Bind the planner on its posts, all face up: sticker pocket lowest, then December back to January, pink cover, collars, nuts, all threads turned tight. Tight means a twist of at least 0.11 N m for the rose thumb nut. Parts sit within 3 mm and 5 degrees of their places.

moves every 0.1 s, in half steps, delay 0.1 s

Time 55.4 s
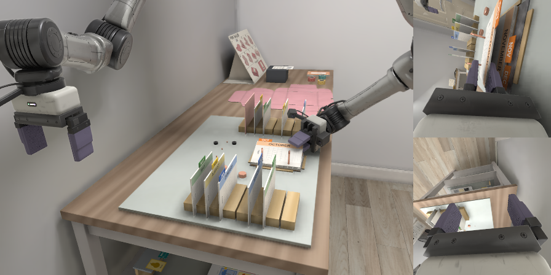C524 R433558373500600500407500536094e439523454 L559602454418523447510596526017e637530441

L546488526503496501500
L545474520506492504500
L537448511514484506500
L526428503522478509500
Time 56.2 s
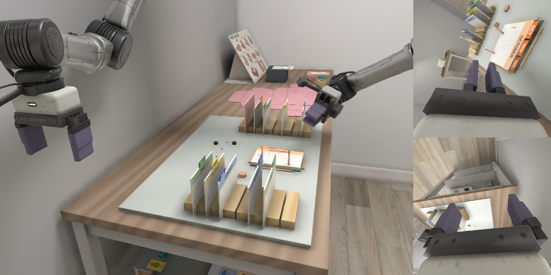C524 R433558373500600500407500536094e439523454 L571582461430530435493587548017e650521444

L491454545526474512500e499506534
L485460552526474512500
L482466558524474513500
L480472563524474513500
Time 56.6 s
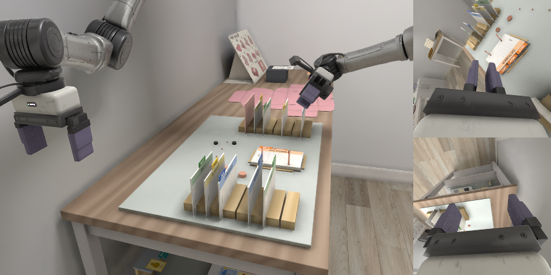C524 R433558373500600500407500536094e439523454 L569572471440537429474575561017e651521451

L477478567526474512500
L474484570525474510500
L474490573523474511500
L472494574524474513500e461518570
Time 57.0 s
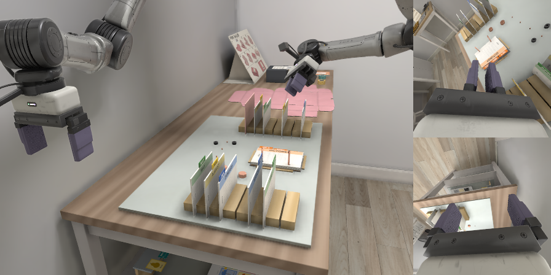C524 R433558373500600500407500536094e439523454 L565568484450545426458562566017e647525466

L471496572526474512500e458514569
L469500573525474510500e457508572
L471506572525474510500e457504570
L471508572526474512500e458502565
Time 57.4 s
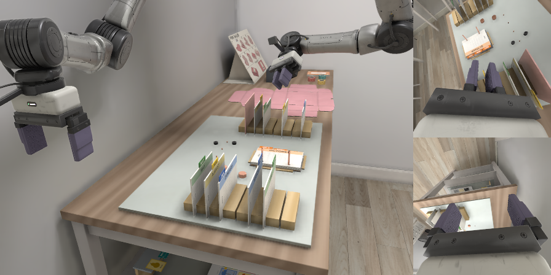C524 R433558373500600500407500536094e439523454 L558567503462557427438543565017e638528482

L473510567526474512500
L474514562526474512500
L476516556526474512500
L481518552525474510500
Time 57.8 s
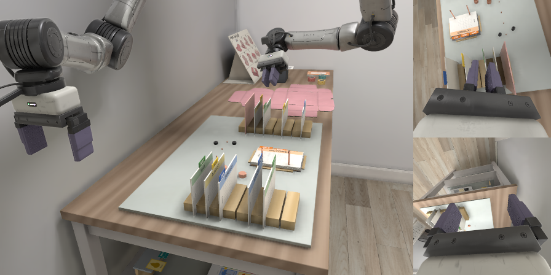C524 R433558374500600500407500536094e439523454 L552570517471568432422524558017e629527496

L484520544525476510500
L486520536526476512500
L491518522523478511500
L494516514520480508500
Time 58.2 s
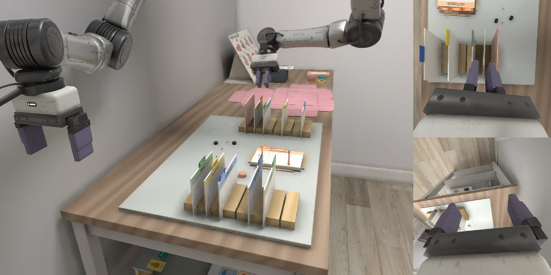C524 R433558373500600500407500536094e439523454 L549574526477578441411507544017e624526504

L497512508513486505500
L498508505508492503500
L501504502504496503500
hold
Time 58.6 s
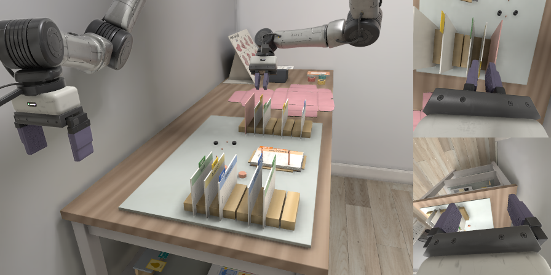C524 R433558373500600500407500536094e439523454 L548576528480582446407501536017e623525506

hold
hold
L500518500
L500540500
L500560500e479516488
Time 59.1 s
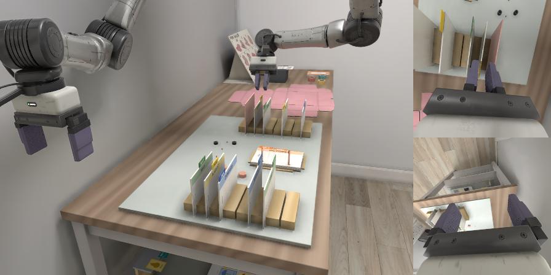C524 R433558373500600500407500536094e439523454 L548577528479582446407500536017e623525505

L500568500e474518488
L499556498e479512493
L500536500502500499482e487508495
L501518502
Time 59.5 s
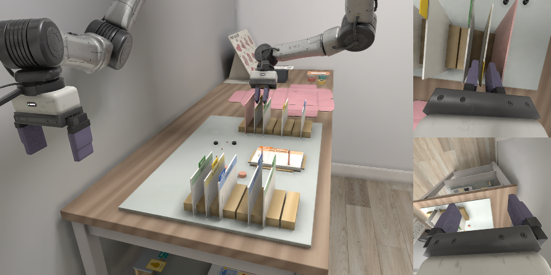C524 R433558373500600500407500536094e439523454 L548591528479581446407500536017e618528503

L500506500
hold
L500500500
hold
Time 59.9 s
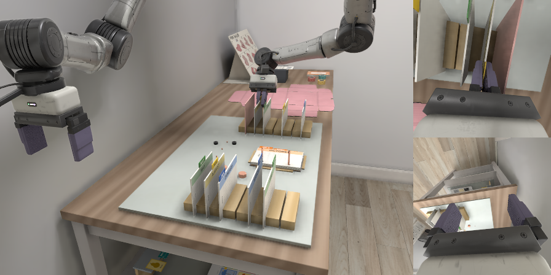C524 R433558373500600500407500536094e439523454 L548593528480582446407500536002e617529503

hold
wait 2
L500478500
L500452500
L501424502
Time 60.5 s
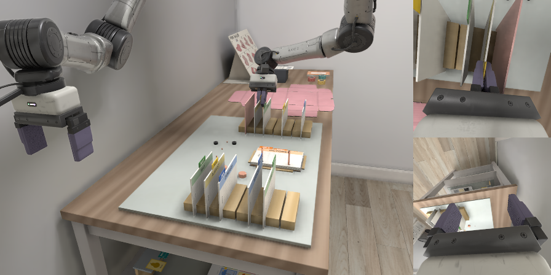C524 R433558373500600500407500536094e439523454 L548592528480582447407500536002e618528503

L500408500497502499500
L501410497489510496500e520486508
L503426496480520492500e510494502
L504444489475524490500
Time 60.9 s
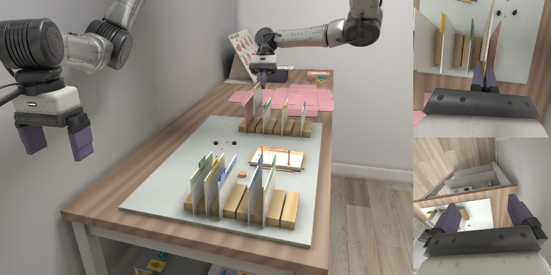C524 R433558374500600500407500536094e439523454 L548573528479581445408502539002e623525505

L503458483472526489500
L504468471472526489500e521492497
L504476462474526488500e528490493
L507482456474526488500
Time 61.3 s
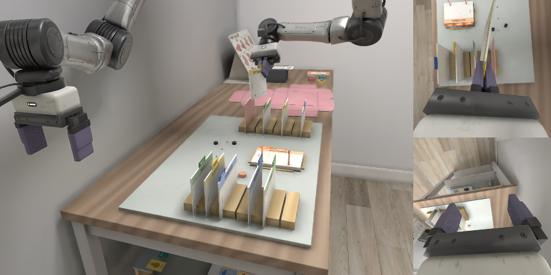C524 R433558373500600500407500536094e439523454 L549563524473571435418518554002e626524505

L507488450475526490500
L506494444475526490500
L508498438474526488500
L508504434474526488500
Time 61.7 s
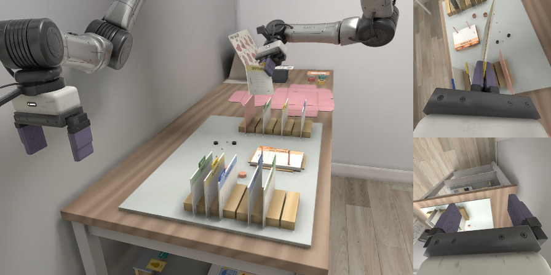C524 R433558373500600500407500536094e439523454 L550560513465561429432536564002e632525498

L508508429475526490500
L507512428475526490500
L508516425474526488500e524510426
L508520425474526488500e522508422
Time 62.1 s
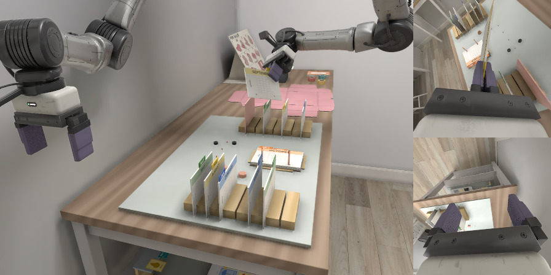C524 R433558373500600500407500536094e439523454 L552562498455550426449554567002e638527484

L508522425475526490500e523502424
L509526427475526490500e522496427
L509528427474526488500e520494428
L510530430476526487500e517492429
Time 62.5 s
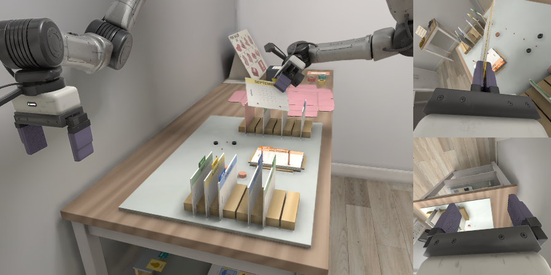C524 R433558373500600500407500536094e439523454 L553567482444540427468570563002e642528467

L509532433477524489500
L509534437475526490500
L509534442475526490500
L510536448476526487500
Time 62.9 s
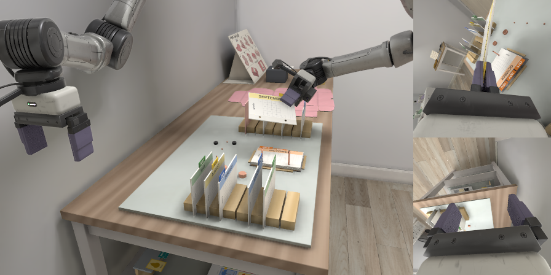C524 R433558373500600500407500536094e439523454 L555574467433531433486584553002e645526453

L509536455476526487500
L507534465477524489500
L507532474477524489500
L507532483480520492500
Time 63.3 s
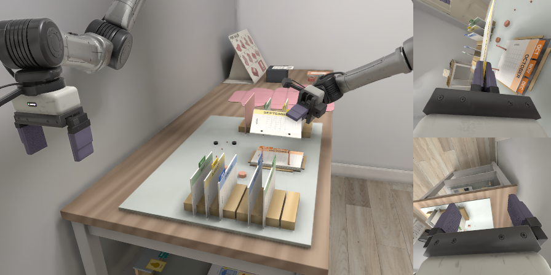C524 R433558373500600500407500536094e439523454 L557582456423525441502593537002e646524443

L505530488488514495500
L502528495494506496500
L499526498
L498516501500500500500
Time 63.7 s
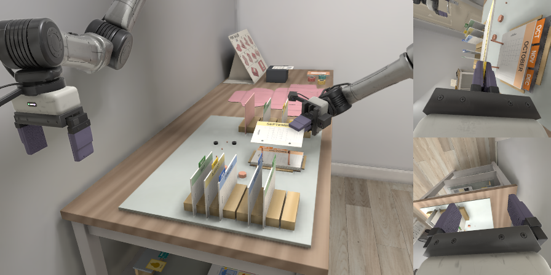C524 R433558373500600500407500536094e439523454 L558588454418523448510596526002e645524440

hold
hold
hold
L503508501
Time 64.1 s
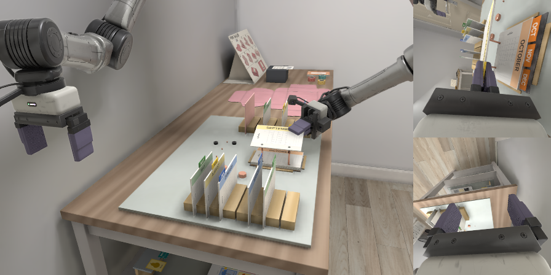C524 R433558373500600500407500536094e439523454 L558590454418523448510596526002e644525440

L503516501
L500518500
L500520500
L500528500
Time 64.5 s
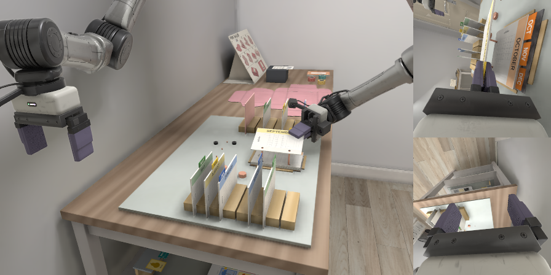C524 R433558373500600500407500536094e439523454 L558594454418523448510596526002e642526441

L500536500
L500532500502500499500
L500524500
L500514500
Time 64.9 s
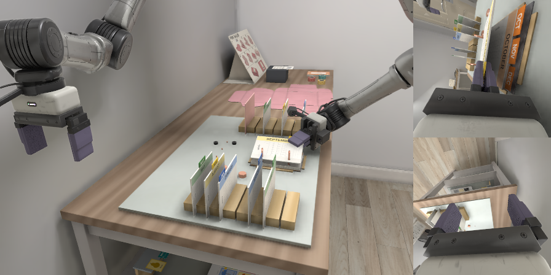C524 R433558373500600500407500536094e439523454 L558600454418523448510596527002e639529442

hold
hold
hold
L500500500500500500515
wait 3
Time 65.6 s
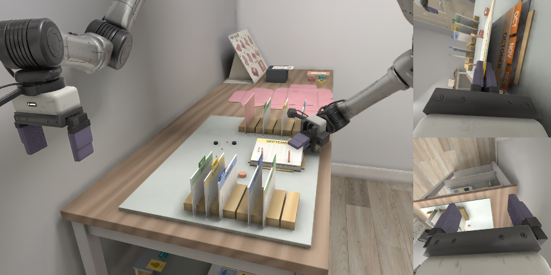C524 R433558373500600500407500536094e439523454 L558601454418524448511596527002e638530443

hold
hold
L510500506
L528500517e507496501
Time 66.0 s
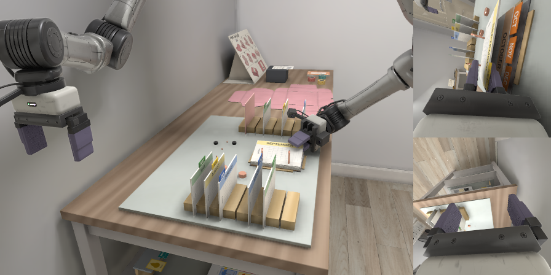C524 R433558373500600500407500536094e439523454 L558601454418524448511596527017e638530443

L545500527
L555496531503498501500
L549486518509490505500
L530474494517482507500
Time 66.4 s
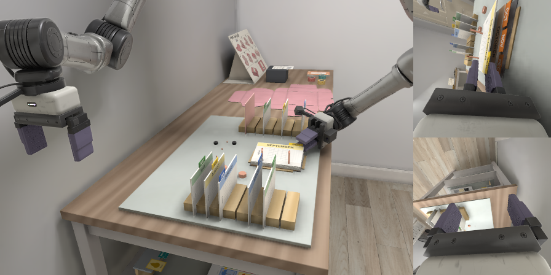C524 R433558373500600500407500536094e439523454 L567601459418524448510596528017e641528444

L509466473523476511500
L496464464524474513500
L485466465524472513500
L475466463526472512500
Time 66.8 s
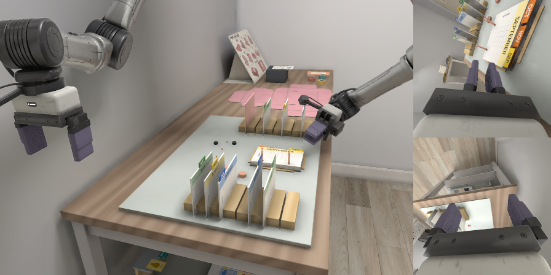C524 R433558373500600500407500536094e439523454 L570594455426527439498590543017e646524443

L465468461525474510500
L457470459525474510500
L447472459524474513500
L439474458524474513500e476518492
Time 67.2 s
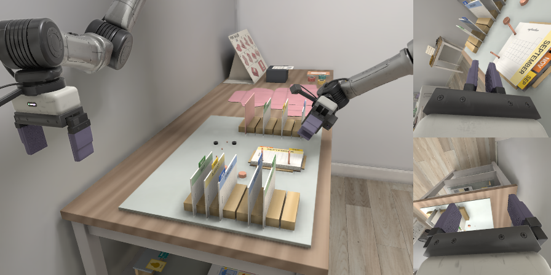C524 R433558373500600500407500536094e439523454 L563587446437535431480579558017e647523442

L437476457526474512500e469522491
L434478457526474512500
L429480459525474510500
L424480459523474511500
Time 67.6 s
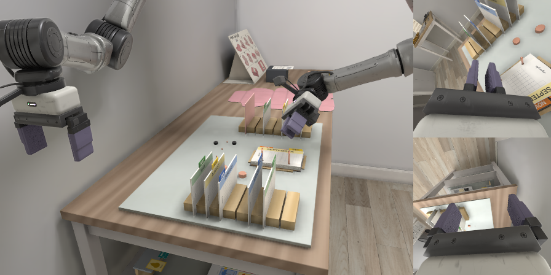C524 R433558373500600500407500536094e439523454 L549582437448544427461564566017e641527441

L424482459524474513500
L425484461526474512500e435534499
L427486465525474510500e430532499
L428488466525474510500e428530502
